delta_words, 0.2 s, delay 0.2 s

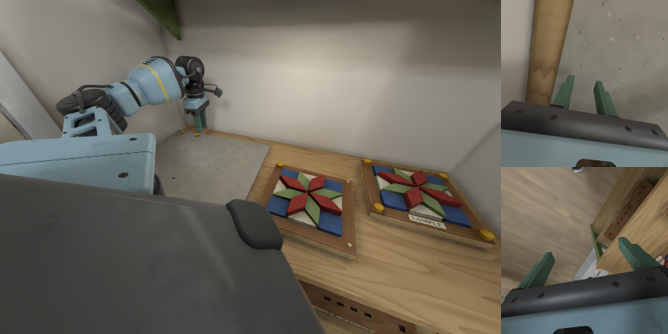R 293 141 -111, 0 100 0, -37 0 93, 110. L -197 309 642, 1 100 0, -20 0 -98, 35. Base. Head 68 39. Camera 1203, 0 63 78, 100 0 0

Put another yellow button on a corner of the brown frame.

R right 0 tipaway 0 L left 42 down 12 away 42 ccw 2 B500500500 E499500
